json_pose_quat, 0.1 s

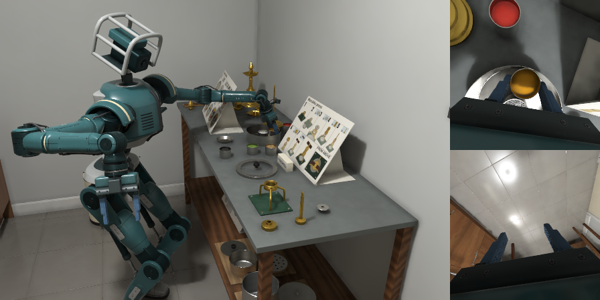R 300 -609 1002, 18 -28 -94, 94 34 7, 76. L 548 581 850, 31 22 -93, 60 -80 1, 56. Base. Camera 825 -1462 1621, -24 89 -40, 97 26 0
{"right": {"position": [0.300, -0.609, 1.002], "rotation": [0.156, 0.569, 0.805, -0.065], "gripper": 0.076}, "left": {"position": [0.548, 0.581, 0.850], "rotation": [0.055, -0.932, -0.309, -0.183], "gripper": 0.056}, "base": [0.000, 0.000, 0.000]}

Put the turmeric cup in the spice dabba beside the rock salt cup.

{"left": {"position": [0.548, 0.581, 0.846], "gripper": 0.047}}
